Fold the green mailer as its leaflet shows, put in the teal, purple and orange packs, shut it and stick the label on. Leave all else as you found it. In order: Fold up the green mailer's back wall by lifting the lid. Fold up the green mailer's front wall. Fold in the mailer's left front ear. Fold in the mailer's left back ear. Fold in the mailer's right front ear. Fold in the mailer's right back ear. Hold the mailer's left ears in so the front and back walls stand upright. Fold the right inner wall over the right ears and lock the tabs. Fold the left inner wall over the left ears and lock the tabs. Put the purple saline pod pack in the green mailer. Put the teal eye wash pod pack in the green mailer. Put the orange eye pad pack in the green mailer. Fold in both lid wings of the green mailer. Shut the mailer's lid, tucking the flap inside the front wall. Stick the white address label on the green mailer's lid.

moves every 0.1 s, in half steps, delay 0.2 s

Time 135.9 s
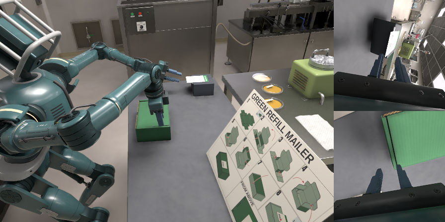C533 R488637437510599511497489599034e440591369 L511640544595531503531405501028e397613582

hold
hold
L519508505
L538514507
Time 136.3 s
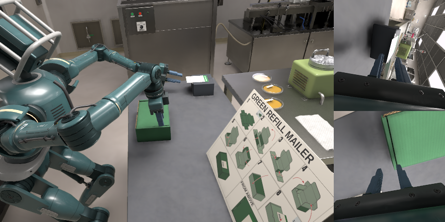C533 R488637437510599511497489599034e440591369 L512642546596527503527404500028e396614583

L550512505
L547502502
L529498501
L510498500
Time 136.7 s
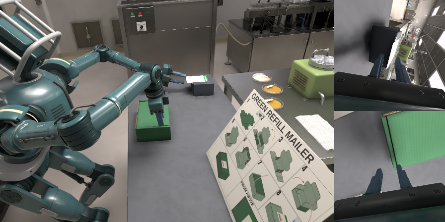C533 R488637437510599511497489599034e440591370 L520644547596527503527404500028e403614579

hold
L500500500500500500472
hold
hold
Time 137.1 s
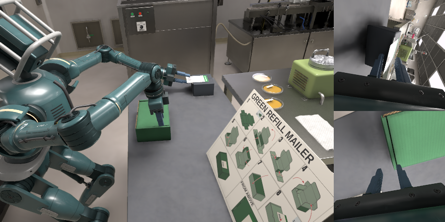C533 R488637437510599511497489599034e440591370 L522644547596527503527404500028e404614579

hold
hold
hold
L496506501
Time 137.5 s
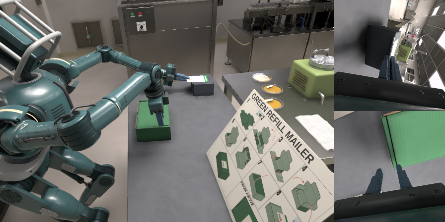C533 R488637437510599511497489599034e440591369 L522643547596527503527404500001e404614579

L486498501
L474484501
L455460498
L449442497
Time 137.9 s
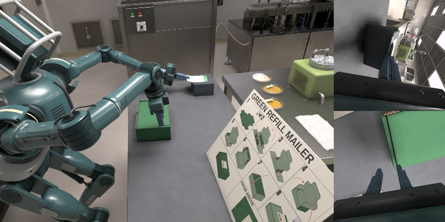C533 R488637437510599511497489599034e440591369 L522643547596527503527404500000e404614579

L443434486
L438432473
L441452444e483480505
L447478418e509484494
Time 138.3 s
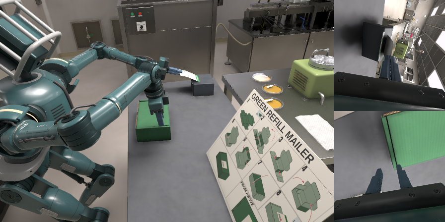C533 R488637437510599511497489599034e440591370 L511632546596528503528404501000e395610583

L452494403500498500500e528488489
L452498403500498500500e541488480
L452498403
L452498403
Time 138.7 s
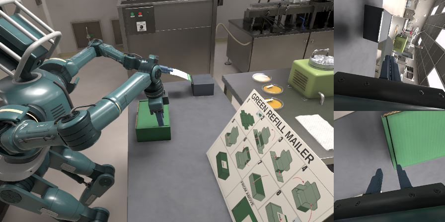C533 R488637437510599511497489599034e440591369 L500625530596528504527404501000e395607583

L450500403
L450504403e570480447
L450504403
R500500500 L450504403
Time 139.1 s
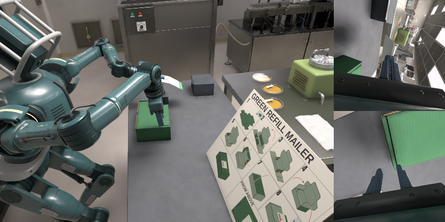C533 R488637437510599511497489599034e440591370 L489625510596527504527404501000e407604576

L448504406500498502500
L450506405
L452506405e570486392
L459506410
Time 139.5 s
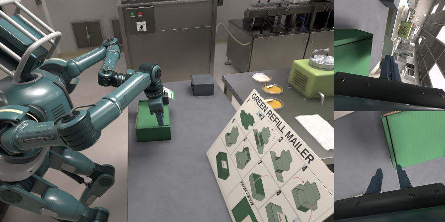C533 R488637437510599511497489599034e440591370 L478626489596528504527404501000e423601561

L474506423
L489510441
L498508468
L500504488
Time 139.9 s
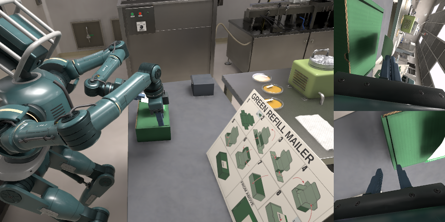C533 R488637437510599511497489599034e441591370 L470627470596528505528404501000e436599539

hold
hold
L502520500
R501502506498500500500 L504540499
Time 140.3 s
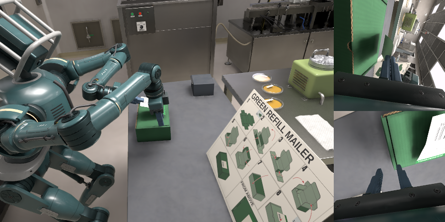C533 R488637437510599511497489599034e441591369 L470628466596528505528404501000e438600534

R503508536496500501500 L498546498
R504514566492500499500 L490540500
R505518584489500498500e520492588 L486534501e506512489
R506522586490500500500e515492593 L488528500
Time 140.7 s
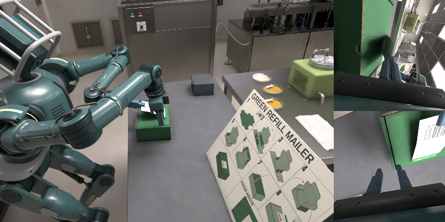C533 R488637440509599510497490599034e442591373 L470634465596528505528404501000e438604533

R503526583492498499500e515504591 L492524499
R501532575492498499500e511514583 L494520499
R500536547
R501534516 L498502500500500500514
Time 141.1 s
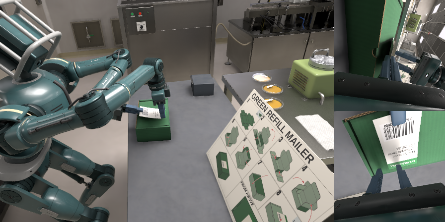C533 R489643460510600502496499600034e446591396 L467641465596527505527404501000e440607530

R502520500 L496496501
R502520500 L490498500
L475498498
L459504497500500502500e505476473
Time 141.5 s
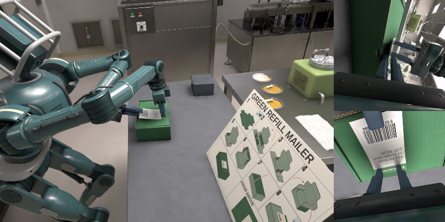C533 R489646464510600501496500600033e447592398 L466642465596527504527404501013e440607530

L457520500500500512500e500466467
L465536500500500522500e498474480
L482548501502502522500e498486488
R504518497 L494556501503502518500e500490490
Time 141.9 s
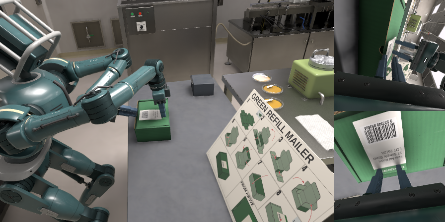C533 R488646464509600501495500600033e447592398 L460642465595529505529404502009e440601526

R491518497499500504500 L508530501e499492492
R475518496498500511500
R451518497499500514500
R436518495499500514500
